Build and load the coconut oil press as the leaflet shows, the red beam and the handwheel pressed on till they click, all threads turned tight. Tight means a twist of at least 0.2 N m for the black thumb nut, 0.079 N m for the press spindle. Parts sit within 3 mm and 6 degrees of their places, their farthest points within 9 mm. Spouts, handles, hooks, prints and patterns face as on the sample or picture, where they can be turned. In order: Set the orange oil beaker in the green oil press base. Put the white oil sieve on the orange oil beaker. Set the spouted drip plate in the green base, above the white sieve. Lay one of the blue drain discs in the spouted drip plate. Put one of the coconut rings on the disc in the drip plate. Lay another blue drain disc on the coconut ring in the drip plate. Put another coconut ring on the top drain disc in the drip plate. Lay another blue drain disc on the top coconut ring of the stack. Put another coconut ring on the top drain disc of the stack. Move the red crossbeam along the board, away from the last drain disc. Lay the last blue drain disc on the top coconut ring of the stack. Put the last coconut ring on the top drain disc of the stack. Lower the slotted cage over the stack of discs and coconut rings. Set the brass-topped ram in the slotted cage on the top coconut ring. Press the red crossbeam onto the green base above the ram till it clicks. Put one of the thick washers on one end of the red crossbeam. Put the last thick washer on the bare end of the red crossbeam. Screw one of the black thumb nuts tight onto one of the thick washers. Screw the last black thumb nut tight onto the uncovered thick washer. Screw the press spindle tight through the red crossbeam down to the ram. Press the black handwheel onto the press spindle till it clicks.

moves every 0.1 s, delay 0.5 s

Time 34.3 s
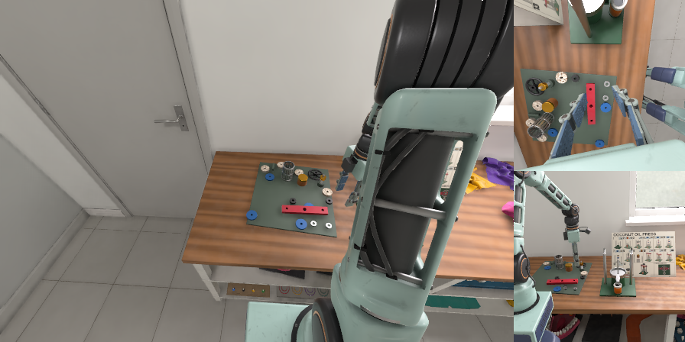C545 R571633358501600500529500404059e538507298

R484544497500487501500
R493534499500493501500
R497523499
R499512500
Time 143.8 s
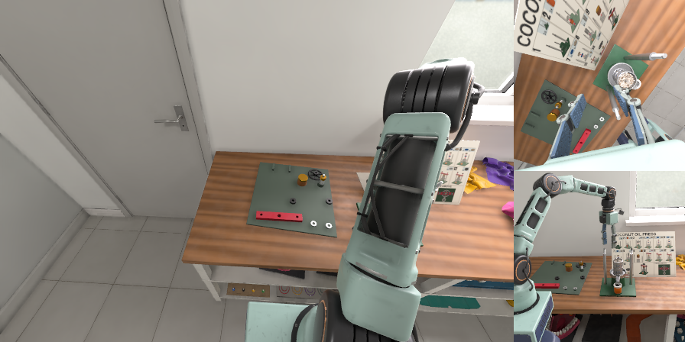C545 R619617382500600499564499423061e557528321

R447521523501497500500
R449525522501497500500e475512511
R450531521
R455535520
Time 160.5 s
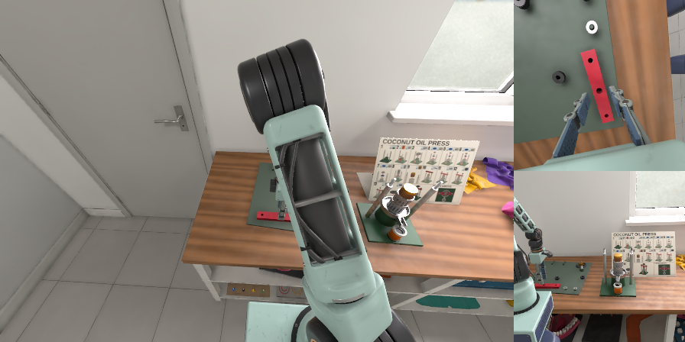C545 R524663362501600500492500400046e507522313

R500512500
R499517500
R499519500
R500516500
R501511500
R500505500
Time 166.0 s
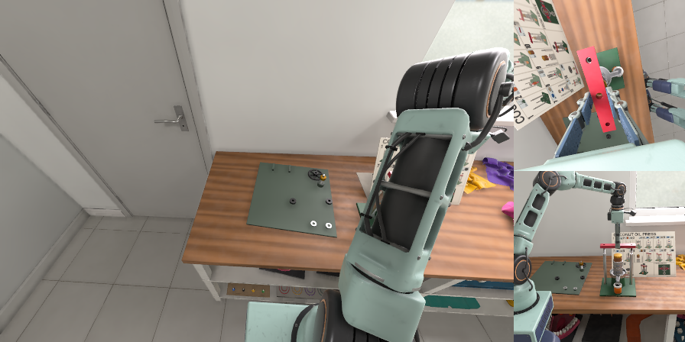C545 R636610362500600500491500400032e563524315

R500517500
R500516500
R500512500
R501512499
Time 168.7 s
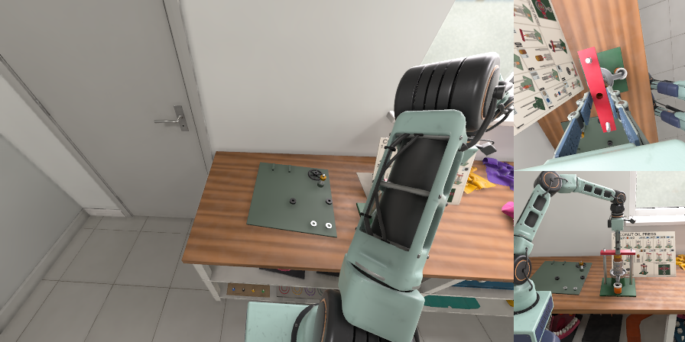C545 R636619362501600501491501400043e564526317

R499488490
R495490482500499500500
R490491473500498500500
R483495469500496500500
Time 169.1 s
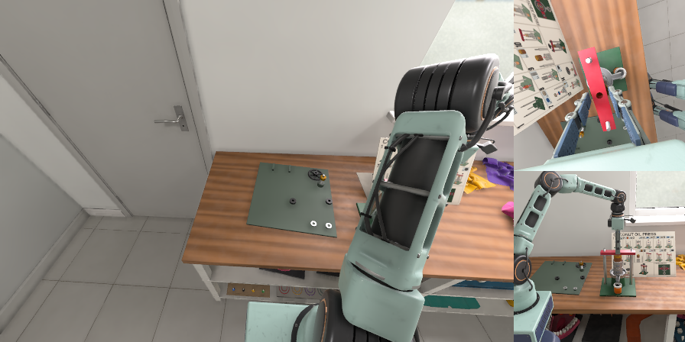C545 R636618362501600500491500400043e564526316

R477502472500494500500e480480482
R469512478499492500495
R459522484499491500500
R454530490499490500500
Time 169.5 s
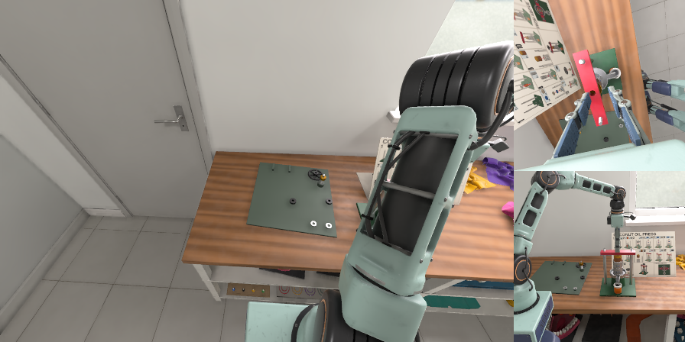C545 R634613354501600500493501400043e560519311

R453534496499490500500
R454537502499490501500
R454538505500489501500
R455540507500489500500
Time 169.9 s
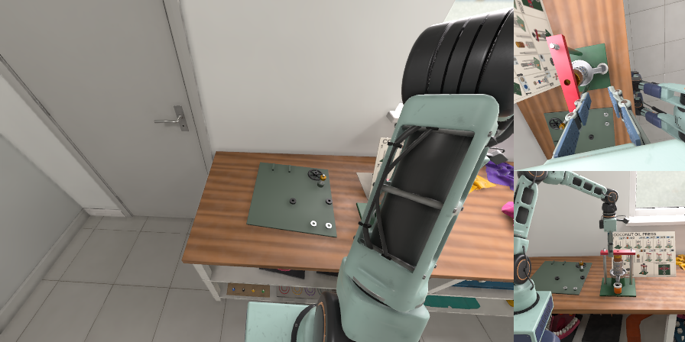C545 R621618344501600501504501400037e551511303

R456540509500489500500
R458541510500490500500
R460541511500490501500
R465537510500492501500
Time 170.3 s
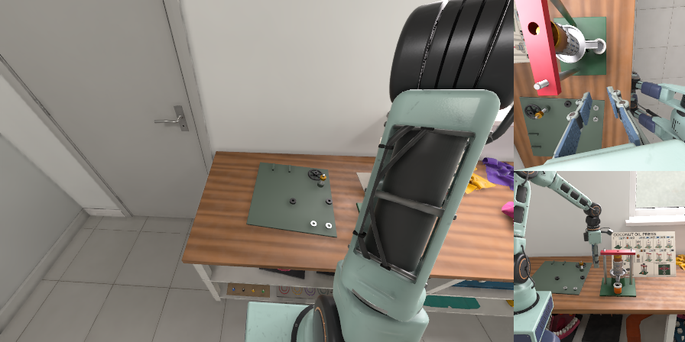C545 R601633344501600500520500402038e545509302

R472532509500495500500
R480525507500497500500
R489516504
R496509502
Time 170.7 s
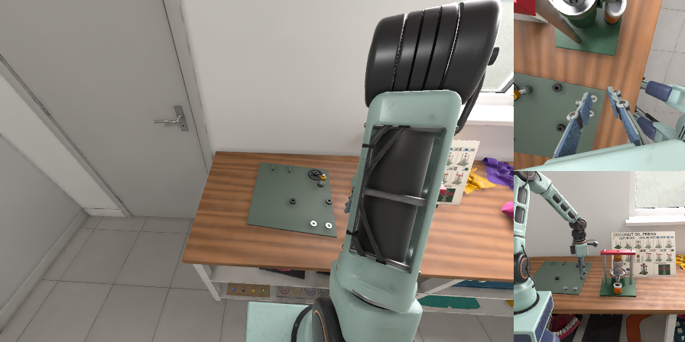C545 R582651349501600500535500406038e541514309

hold
hold
hold
hold
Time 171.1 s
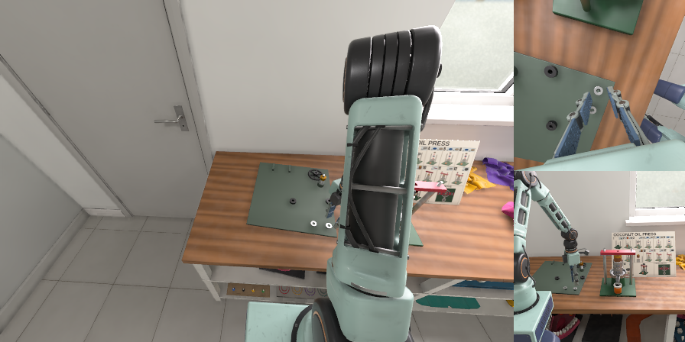C545 R573663351501600500540499408038e540519316

hold
hold
hold
R500504500
R500509500501500500500
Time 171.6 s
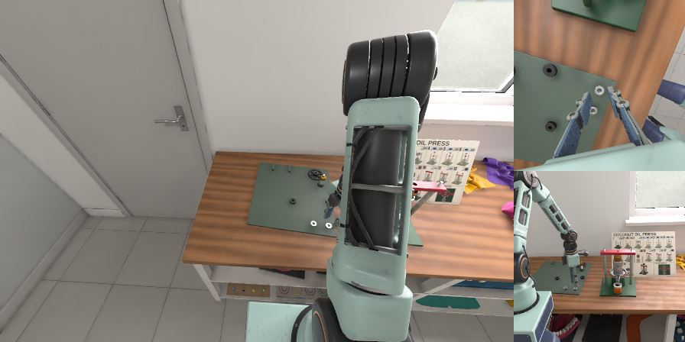C545 R573663352501600500540500408038e540520317

R500513500
R500514499
R500512500
R499509500
hold
R500501500
hold
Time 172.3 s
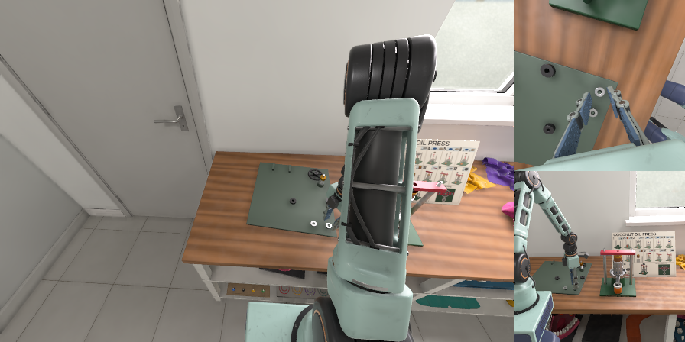C545 R573668352501600501540500408038e542522319

R500500500500500500483
hold
hold
hold
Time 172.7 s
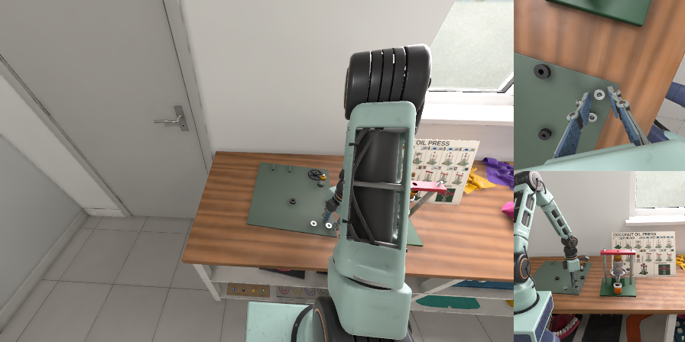C545 R573671352501600501540500408038e543524320

hold
hold
R500500500500500500496
hold
hold
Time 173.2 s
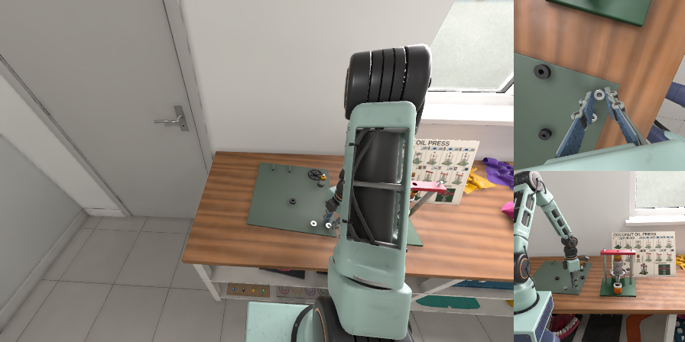C545 R573671352501600501540500408023e543524320

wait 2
R500493500
R501485500
R504479499
R509476497
R522472494
R534468492
R544465490500499501500
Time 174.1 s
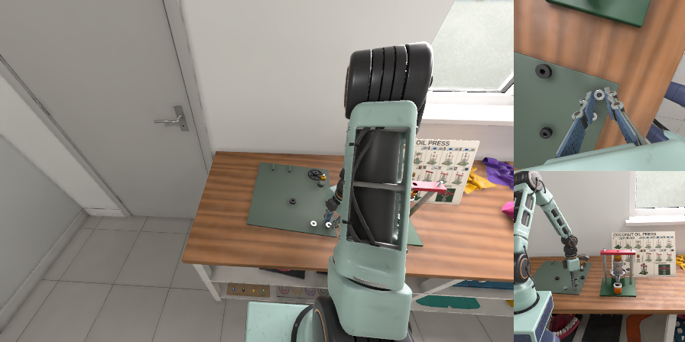C545 R573668352501600501540501408023e542522319

R550463489
R551463490499499500500
R552464492499499499500e512497491
R552465493e513500495
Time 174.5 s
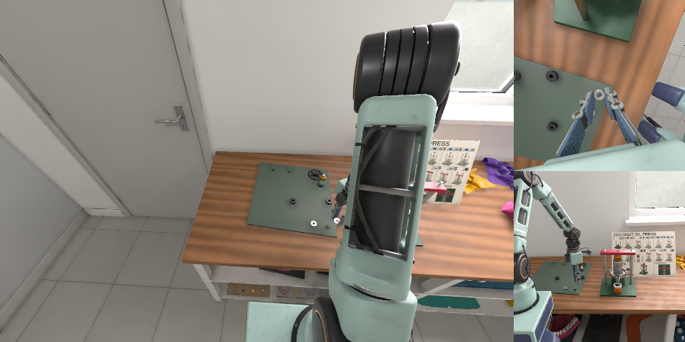C545 R582656349501600501540501408023e543515311

R553465495500499499500
R554465497500499500500
R554466499500499500500
R554468504
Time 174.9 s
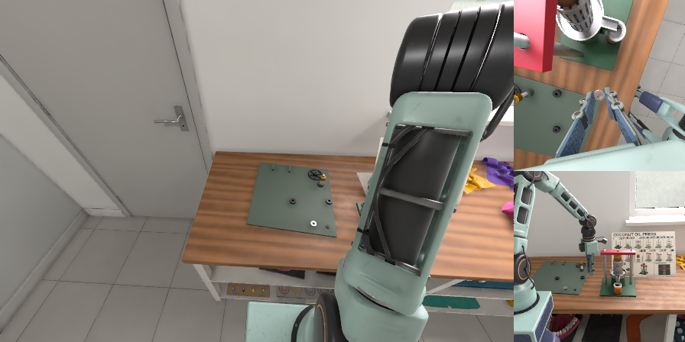C545 R604639345500600501541500409023e550512305

R553470509500499499500
R550473516
R544479522
R533487528
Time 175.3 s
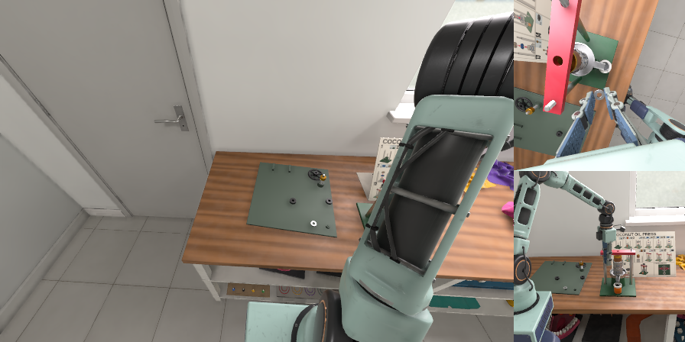C545 R627624343500600500542500409023e559514304

R523495530
R511500525
R504502518501499500500
R501501509
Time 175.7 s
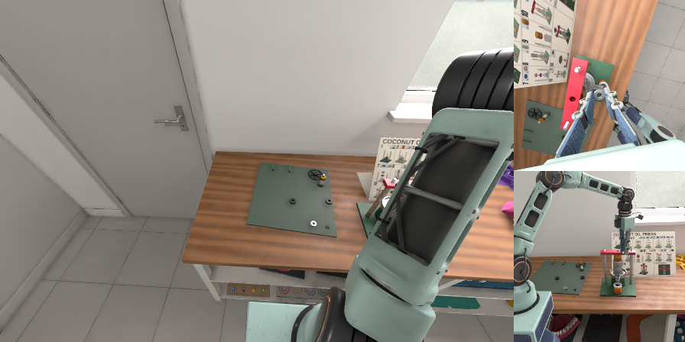C545 R648612349500600500543500410023e572523309

hold
hold
hold
hold
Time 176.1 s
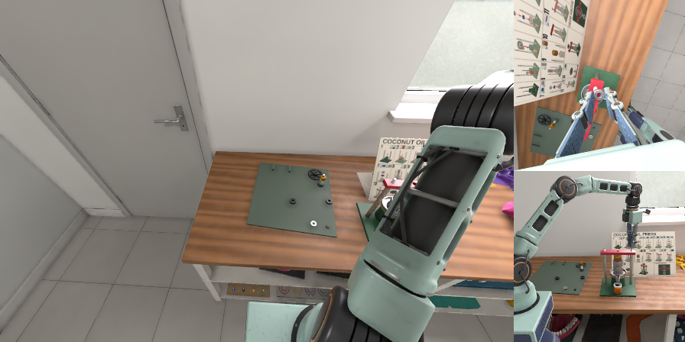C545 R655611359500600500544500410023e580533313

hold
hold
R500503500500500499500
R500506500
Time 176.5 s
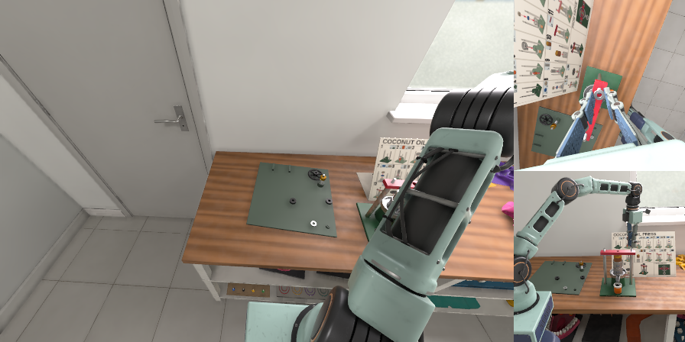C545 R655611360500600500544500410023e580533313

R500508501
R500508501
R500510500
R500511500
R500509500
R500507500
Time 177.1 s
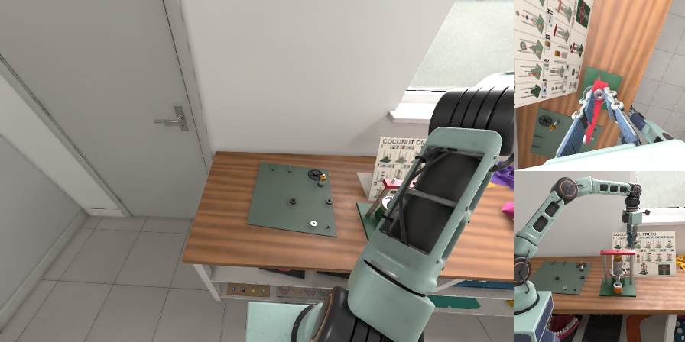C545 R655613360501600500544500410023e580533314

hold
hold
hold
R500501500500500500510
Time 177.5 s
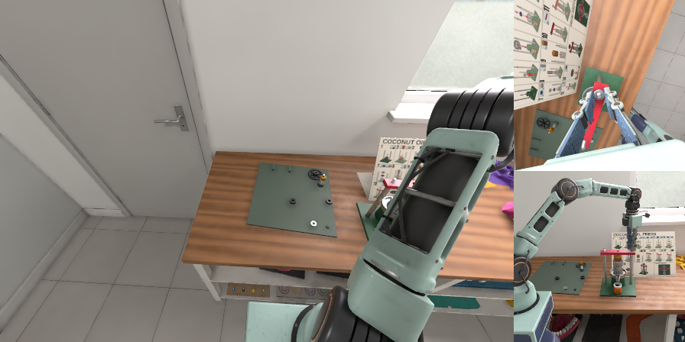C545 R655617360501600500544500410023e580534314

hold
hold
hold
R500498500
R500493500
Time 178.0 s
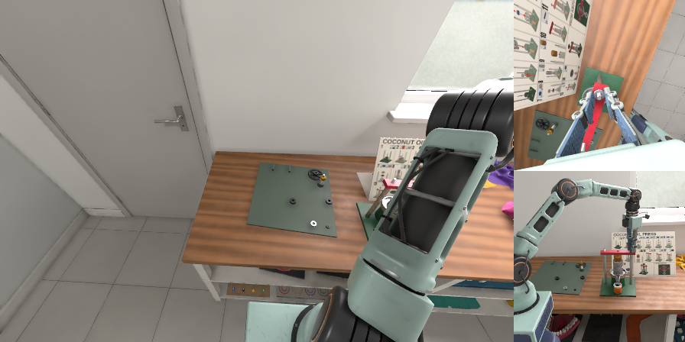C545 R655618360501600500544500410023e580534315

R498490495
R495491486
R488495478
R478499473499499500500
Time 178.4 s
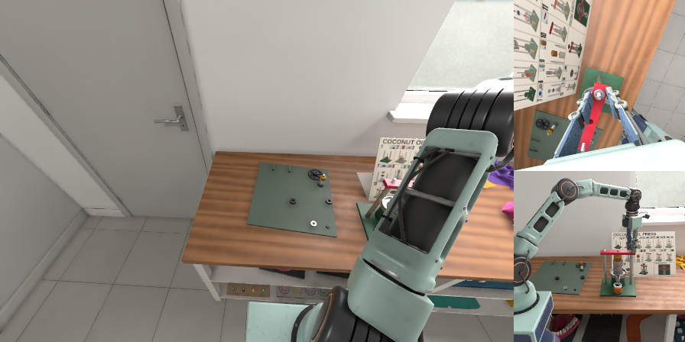C545 R655618360501600500544500410033e580534315

R466504474499498500500
R454510478500497500500e464470486
R446516484500496500504
R443519490499496501500
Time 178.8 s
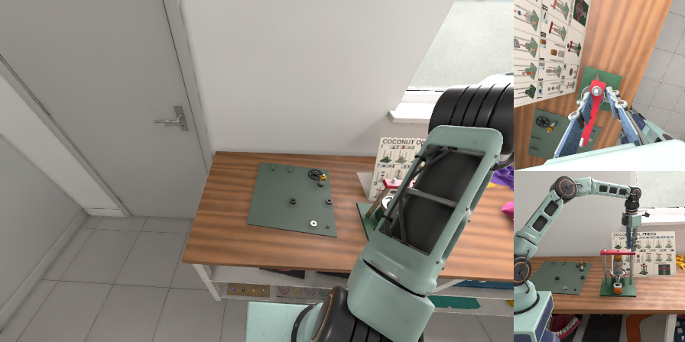C545 R653614356501600500544500410034e576528311

R442522496499496501500
R443524500499496501500
R443525502499496501500
R443526504499496500500
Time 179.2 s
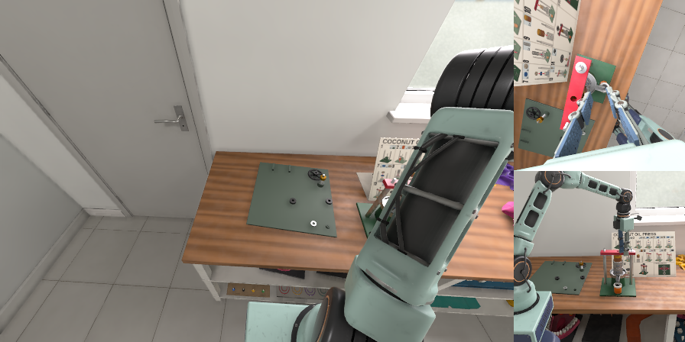C545 R637617346502600501547500412034e562515305

R445527506500496500500
R445528508500496501500
R446529509500496501500
R447530510500496501500
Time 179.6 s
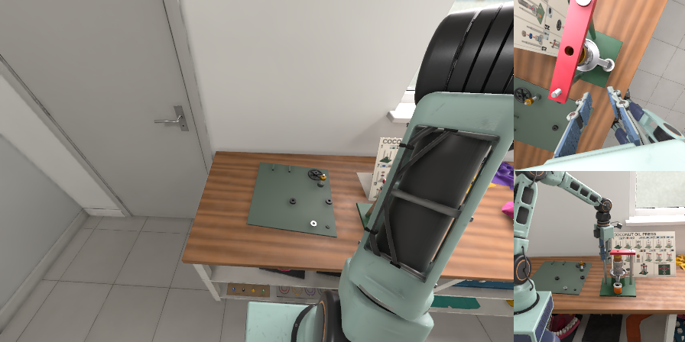C545 R612627344501600500552500415038e550509300

R449532511500496501500
R451534511500496500500
R457533510500497500500
R467530508500498501500
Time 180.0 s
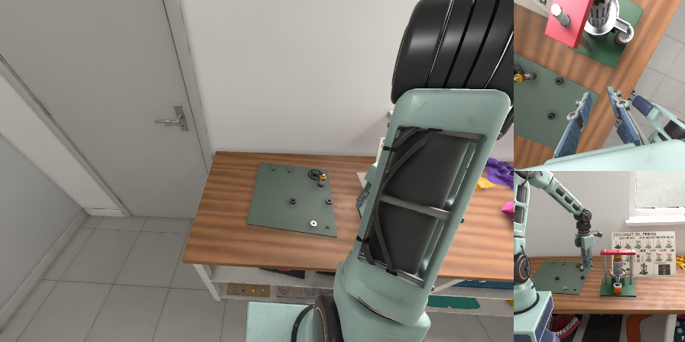C545 R588639347501600500558500418038e542509301

R479524505
R490517503
R496510501
hold
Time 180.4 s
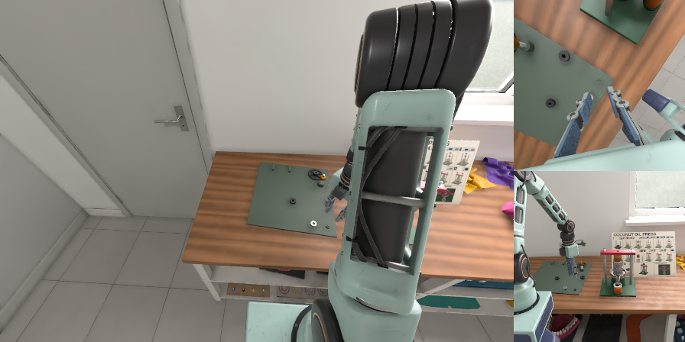C545 R566653352502600500562499422038e535514310

hold
hold
hold
hold
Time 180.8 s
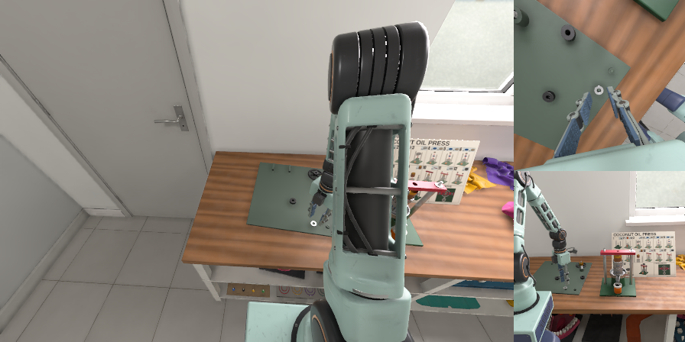C545 R558663354501600500563499423038e534518315

hold
hold
R500504500
R500509500
R500513500
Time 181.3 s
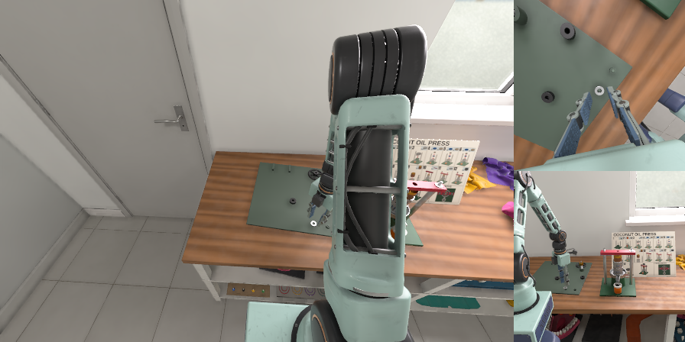C545 R558663354500600500563500423038e534518315

R500514500
R500512500
R500509500
hold
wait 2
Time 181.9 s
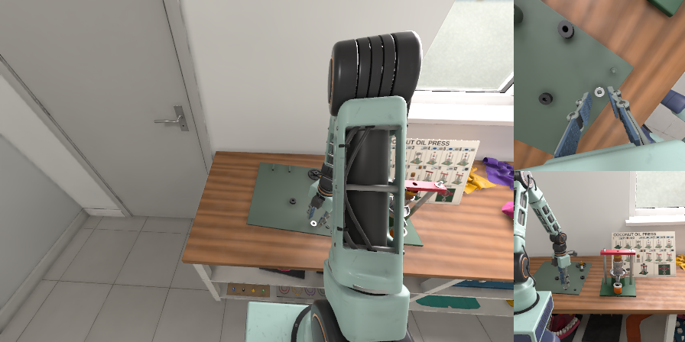C545 R558668354501600500563500423038e536521318

R500500500500499500483
hold
hold
hold
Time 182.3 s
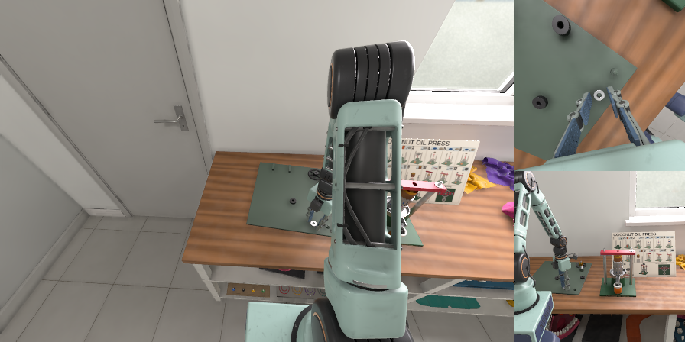C545 R558671354500600500563500422038e537522320

hold
hold
R500500500500500500496
hold
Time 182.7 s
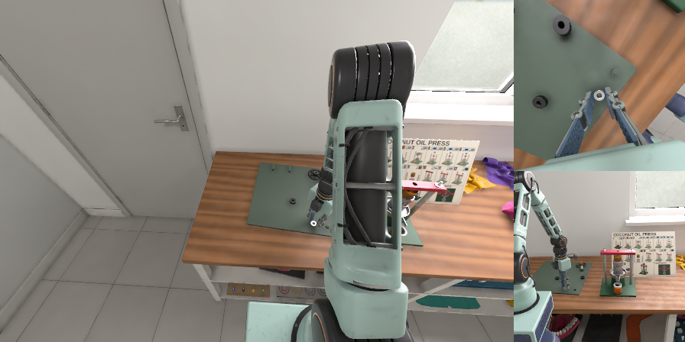C545 R558671354500600500564500423024e537522320

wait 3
R500493500
R500483500
R502471500
R506461501
R517453503500501500500
R528449505
R536450506
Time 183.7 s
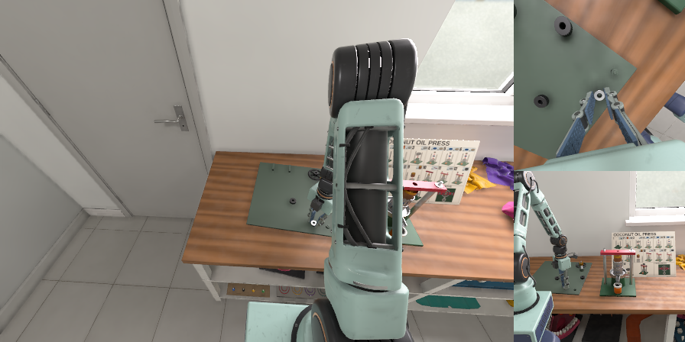C545 R558667354501600500564500423023e536520317

R542452507499501500500e507490485
R546456507
R548459508
R551462509500501499500
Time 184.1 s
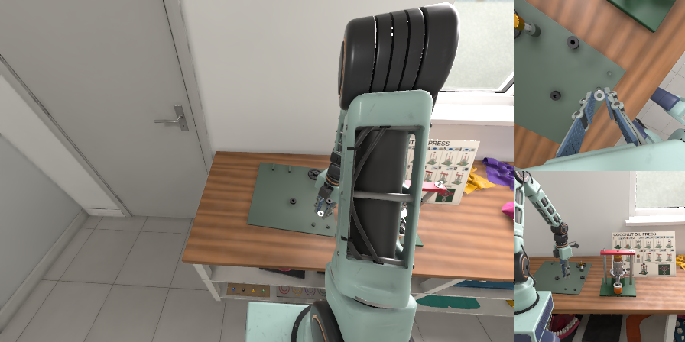C545 R565648355500600501563501422023e535511306

R552465509
R552469509
R551471509500501500500
R544478508
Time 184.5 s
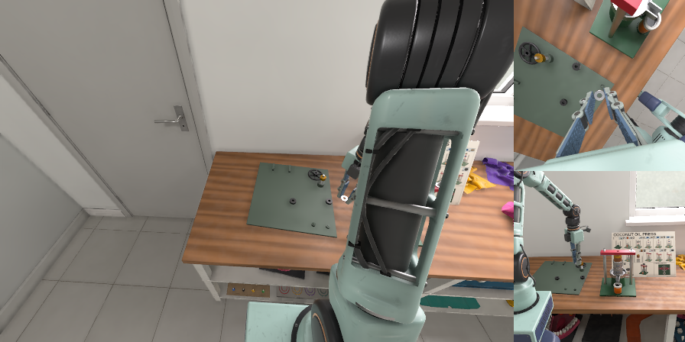C545 R584628358500600500562500422023e540508301

R535486506
R523495504
R513501503
R505503501
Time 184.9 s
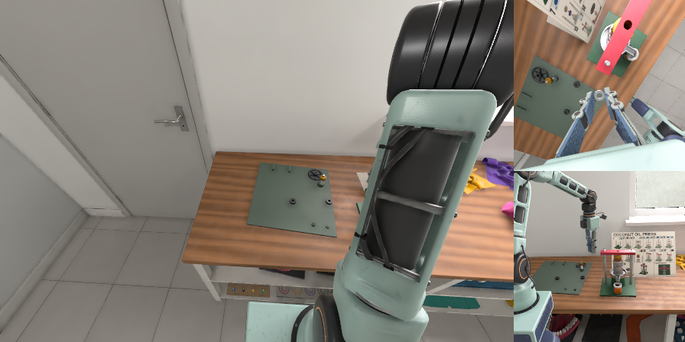C545 R606614362500600500561500421023e548511304

R501501500
R500500500
hold
hold
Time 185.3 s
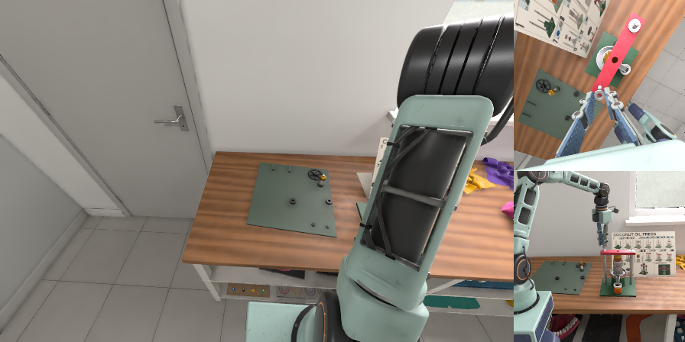C545 R617611364500600500561500421023e554515308

hold
hold
R500504500
R500508499
R500511499
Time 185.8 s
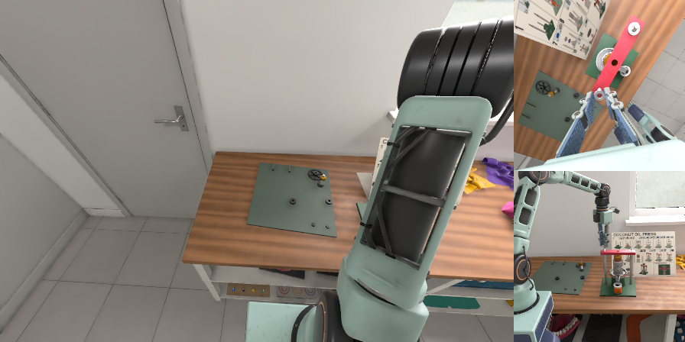C545 R618611364501600500561500421023e554515308

R500512500
R500512500
R500510500
R500505500
R500502500
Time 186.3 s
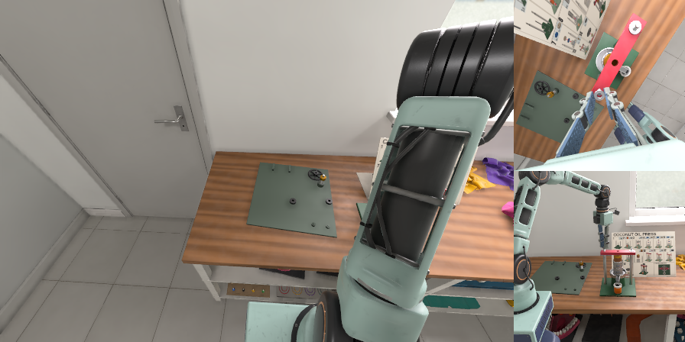C545 R618614363501600500561500421023e554515308

hold
hold
R500500500500500500510
hold
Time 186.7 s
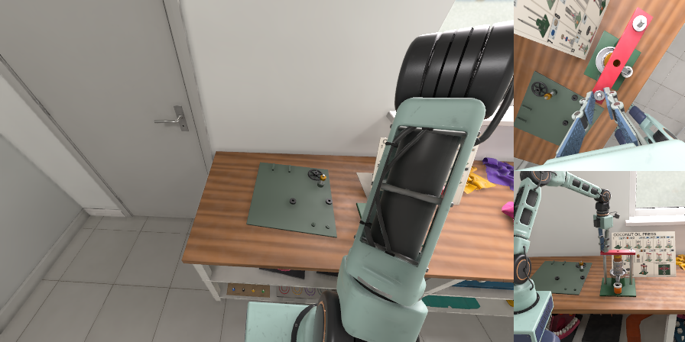C545 R618618364501600500561500421023e555516310

hold
hold
R501498500
R501492500
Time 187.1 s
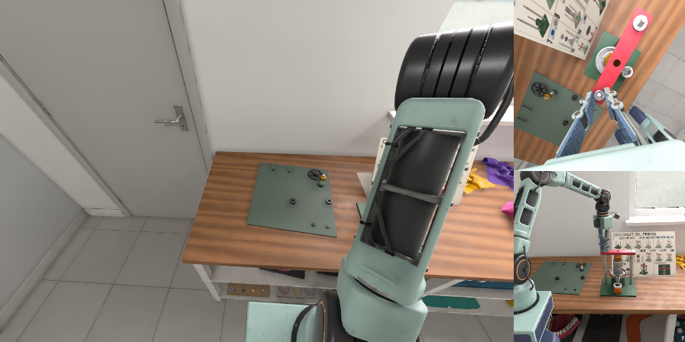C545 R618618364501600500561500421025e555517310

R495490500
R485494499500499500500
R470501500500496500500
R456505502500492500500
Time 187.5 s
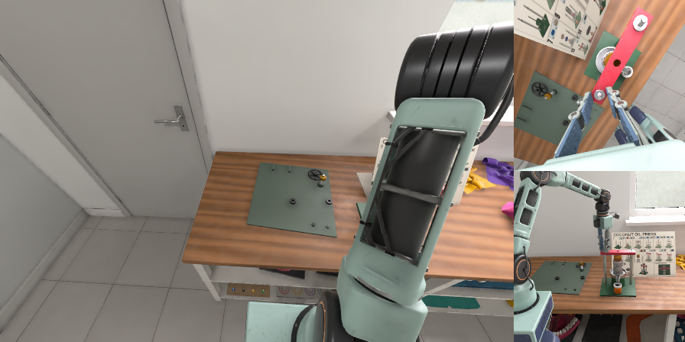C545 R618618364501600500561500421034e555516309

R447511505500487500500
R444517508500483500500
R443523510499481500508
R444527511499481500500
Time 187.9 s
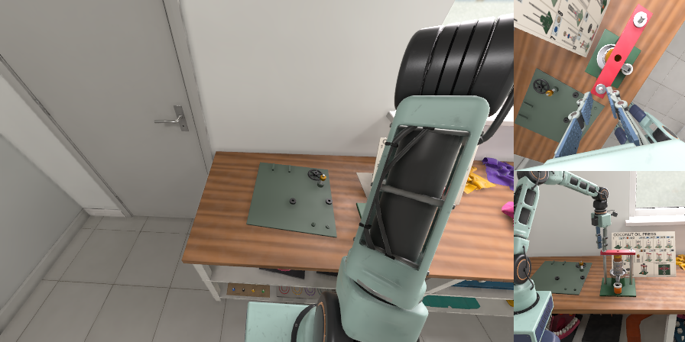C545 R611615364501600500563500422034e551513306

R447530513500481500500
R449533514500480501500e484509514
R451536515500481501500
R453538516500481500500
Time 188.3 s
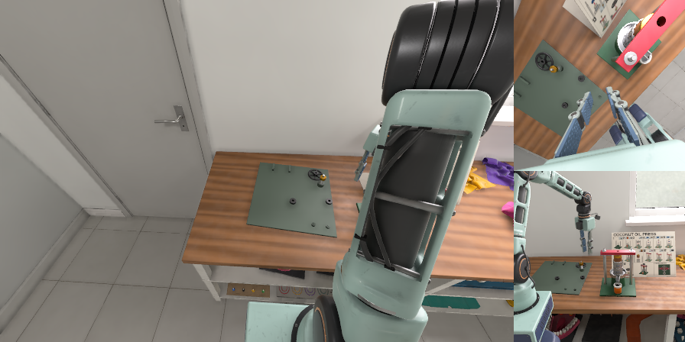C545 R587622367501600500579499439034e542510303

R455539517500481500500
R458540517500482501500
R463540515501485501500
R470535513501489501500
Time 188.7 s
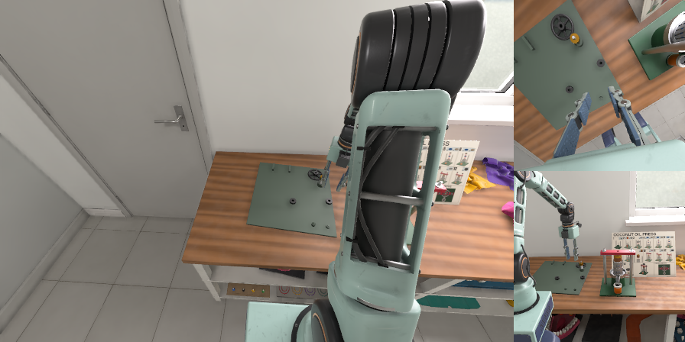C545 R565636373501600500594499465042e535513309

R480526509501494500500
R489518505
R496510502
R499504500500500501500
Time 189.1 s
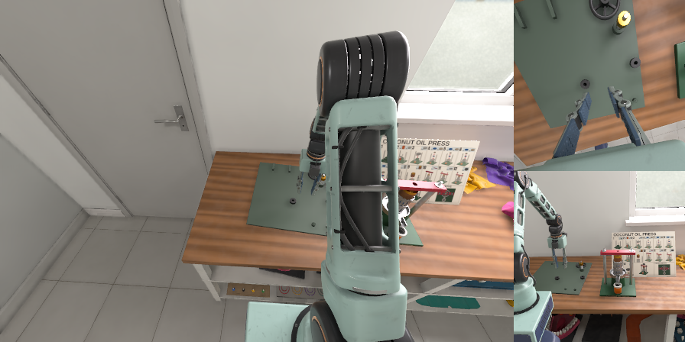C545 R546654380501600500600499491042e530522319

hold
hold
hold
hold
